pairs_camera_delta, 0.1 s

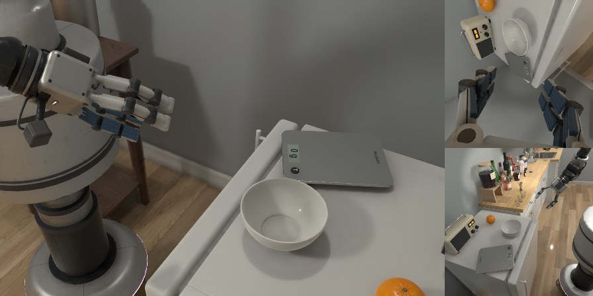R -114 -44 631, 78 32 54, -61 15 78, 84. Camera 610, 0 -77 -64

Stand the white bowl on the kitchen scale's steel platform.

position x=+20 y=+17 z=+5 rotation rx=-7.5 ry=-6.8 rz=-0.4 grip=-9
